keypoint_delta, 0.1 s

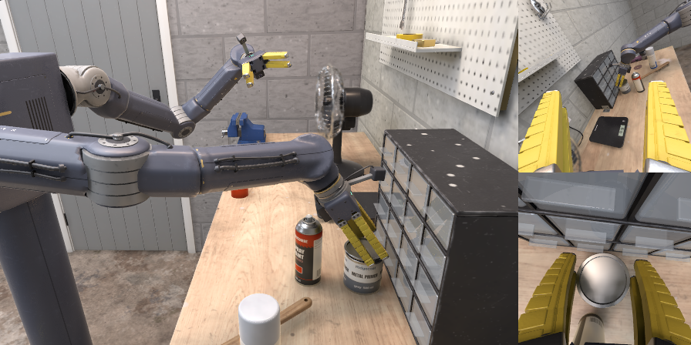R 224 453 664, 57 82 -3, -6 0 -100, 80. L 26 151 1166, 36 7 -93, -88 36 -32, 110. Camera 553, -1 39 92, 100 3 0

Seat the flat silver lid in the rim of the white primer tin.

R500508500500500495500500504 L500500500
